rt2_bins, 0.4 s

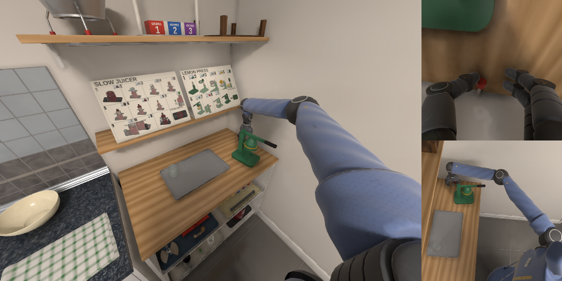R 989 -609 876, 9 -15 -98, 87 49 1, 50, tips 0 -37 177, 15 36 178, -15 35 178. Base. Camera 142 -33 1588, 78 -24 -58, -30 -96 0

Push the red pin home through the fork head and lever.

0 123 123 128 131 130 114 187 128 132 128 128 122 127 128 123 129 128 128 128
